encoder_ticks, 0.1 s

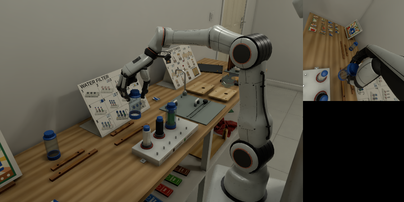R joints 28 5 93 14 81 -101, 585 -128 1044, 3 -1 -100, 78 63 2, 49, tips 22 30 176, 34 101 178, 8 100 177, -14 60 80, -31 60 72. Torso joints 386. Base. Camera 121 780 1517, 35 -83 -44, -92 -38 0
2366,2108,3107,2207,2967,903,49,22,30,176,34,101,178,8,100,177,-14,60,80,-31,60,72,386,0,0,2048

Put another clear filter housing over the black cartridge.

2432,2080,3108,2153,3094,789,34,24,57,170,32,87,175,8,87,174,-14,60,79,-31,60,72,386,0,0,2048
